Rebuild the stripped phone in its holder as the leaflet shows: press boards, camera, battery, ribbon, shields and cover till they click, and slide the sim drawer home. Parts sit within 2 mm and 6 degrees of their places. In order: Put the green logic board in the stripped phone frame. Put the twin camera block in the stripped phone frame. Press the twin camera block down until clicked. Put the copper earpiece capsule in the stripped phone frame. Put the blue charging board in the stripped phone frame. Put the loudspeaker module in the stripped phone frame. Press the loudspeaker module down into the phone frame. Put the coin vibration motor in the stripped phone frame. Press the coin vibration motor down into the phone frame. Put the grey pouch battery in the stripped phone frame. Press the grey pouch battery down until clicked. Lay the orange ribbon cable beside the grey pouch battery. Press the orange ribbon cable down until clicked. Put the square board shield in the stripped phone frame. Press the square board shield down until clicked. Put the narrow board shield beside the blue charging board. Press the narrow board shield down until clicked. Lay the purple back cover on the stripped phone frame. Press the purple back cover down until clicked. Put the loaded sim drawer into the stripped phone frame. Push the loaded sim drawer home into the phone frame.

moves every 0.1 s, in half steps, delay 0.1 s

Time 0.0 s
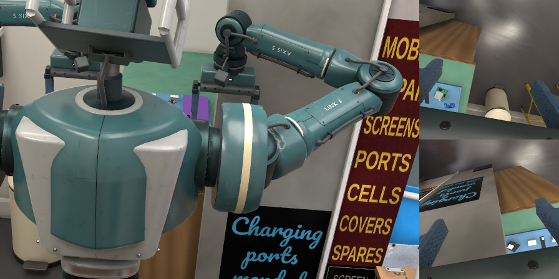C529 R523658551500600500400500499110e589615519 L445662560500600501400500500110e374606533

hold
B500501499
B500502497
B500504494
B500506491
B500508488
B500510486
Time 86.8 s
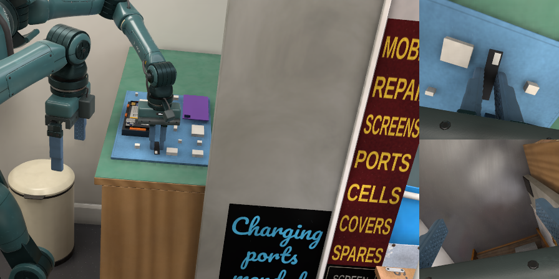C529 R449658508500600500516500599110e405615448 L487719623501600499400500490015e446637681

L500466500
L496450514500512500500
L489444539501536501500
L481456568501560501500
L474480594500582500500
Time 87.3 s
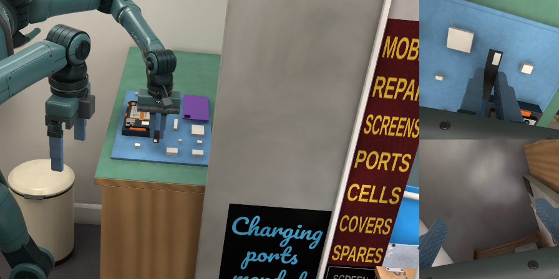C529 R449658508500600500516500599110e405615448 L486709627501600500400501502015e442633685

L472496606499594501500
L470502610500598503500
L470502607501598501500
L469500609500600500500
L472500606500596500500
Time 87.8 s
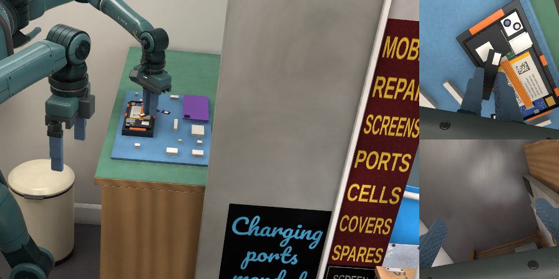C529 R449658508500600500516500599110e405615448 L479707654500600499435501576015e421633699

L475502601500590500500
L480508577503570500500
L488522546503542500500
L495524518500518500500
L498514504500506500500
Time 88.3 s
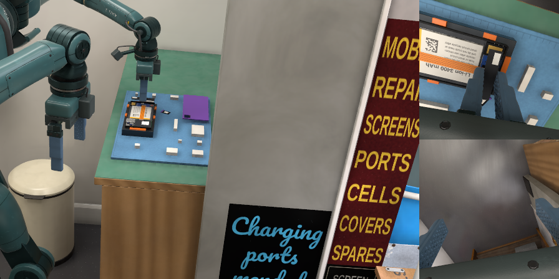C529 R449658508500600500517500599110e405615448 L473709677500600500498500600015e405633704

hold
hold
hold
hold
L501502499
L501504499
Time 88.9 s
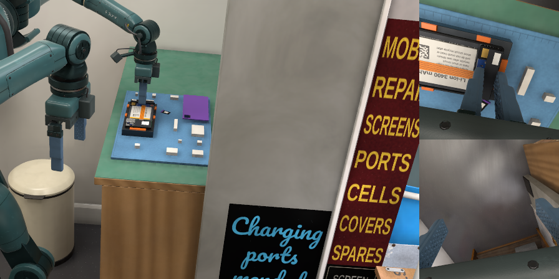C529 R449658508500600500516500599110e405615448 L472711677500600500500500600015e405633704

L500504497
L500504500500498500510
L500502500500498500505
hold
hold
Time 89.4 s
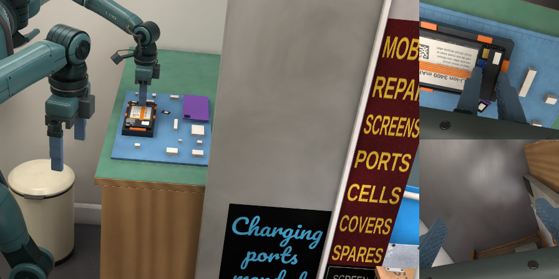C529 R449658508500600500516500599110e405615448 L473711677500600500499500600020e406633704

hold
L500498500
L500496500
L500496500
L500496500
hold
L500500500500500500480
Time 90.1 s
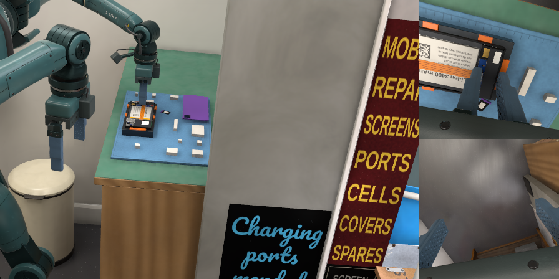C529 R449658508500600500516500599110e405615448 L473711677500600500499500600020e406633704

hold
hold
hold
hold
hold
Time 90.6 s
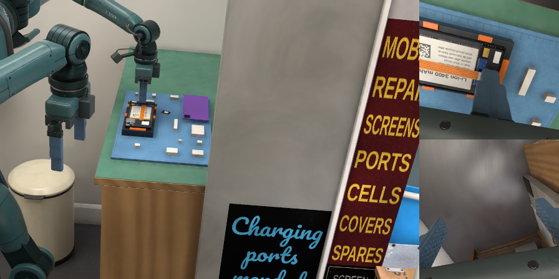C529 R449658508500600500516500599110e405615448 L473711677500600500499500600000e406633704

hold
L500502497500502500500
L500502494
L500506497
L500510500
L500514500
L500520500
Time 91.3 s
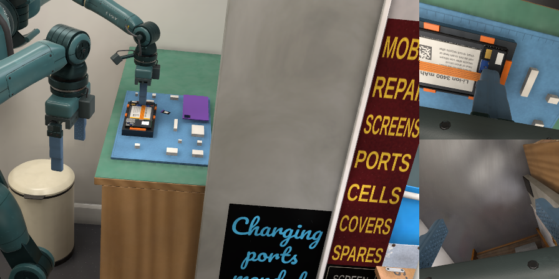C529 R449658508500600500516500599110e405615448 L473711676501600500500500600000e406633704

L500526500
L500526500
L499528501
hold
hold
L500512500
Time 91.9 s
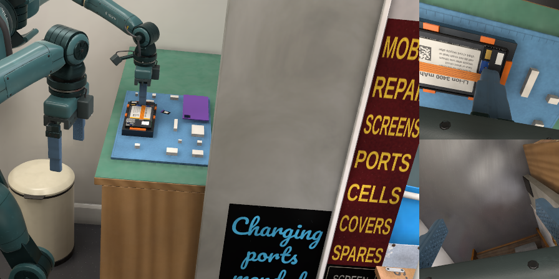C529 R448658507500600500516500599110e405615448 L473712676501600500500500600000e407633704

L501496501499498501510
L507480502499492501508
L520466504499478499526
L545474511499450499500
L568490519500424500539
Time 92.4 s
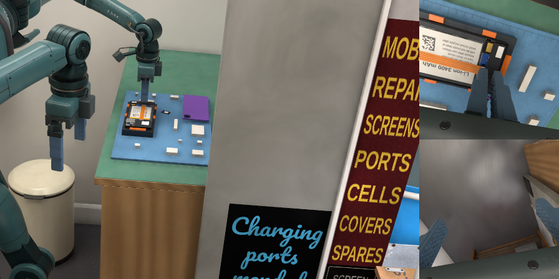C529 R449658508500600500517500599110e405615448 L475708677500600500492500600009e407633704

L582498523501412501500e569496481
Re500500500 L585496523500406500540e572492473
L585496523501404499534
L585496523501404499540
L581498521500410500535
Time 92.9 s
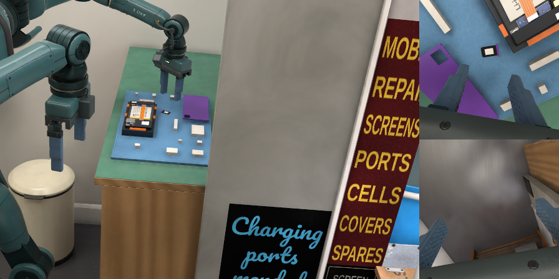C529 R449658508500600500517500599110e405615448 L495706682500600500423500564054e424632698

L574498519500418500535
L556498514501436499500
L536498510501458499500
L518498505501480499500
L506500503501494499500
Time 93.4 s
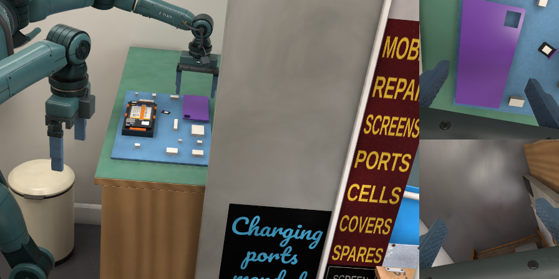C529 R449658508500600500516500599110e405615448 L512705687500600499400500503099e439633689

hold
hold
hold
L500516500500500500494
L501532499500500500492
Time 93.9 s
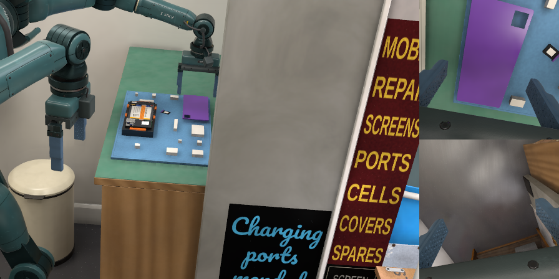C529 R449658508500600500516500599110e405615448 L513705687501600500400501500098e439633688

L501540499
L501540499
L500534500
L499526501
L500514500
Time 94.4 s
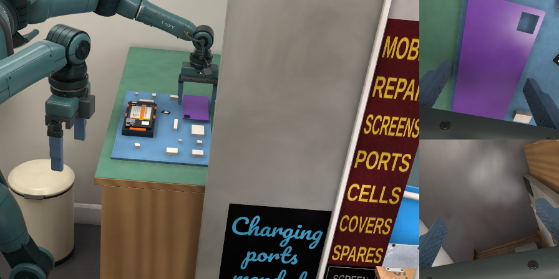C529 R449658508500600500516500599110e405615448 L513715687500600500400500500090e441637686

hold
hold
L500500500
hold
hold
L500500500500500500482
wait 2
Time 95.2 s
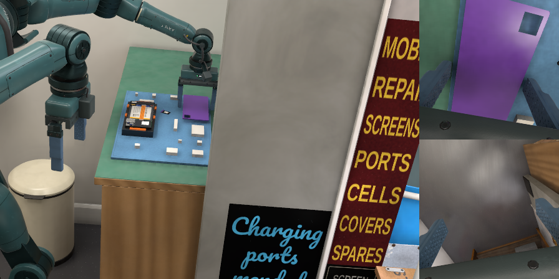C529 R449658508500600500516500599110e405615448 L513717687501600500400501500086e441638686

hold
hold
hold
L500488500
L500464500
L481452488e478472523
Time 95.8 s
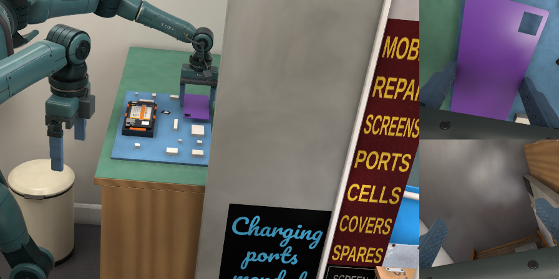C529 R449658508500600500516500599110e405615448 L513715687501600500400501500078e441637686

L451456466e453468540
L425470449
L410488439
L403498434
L402502433
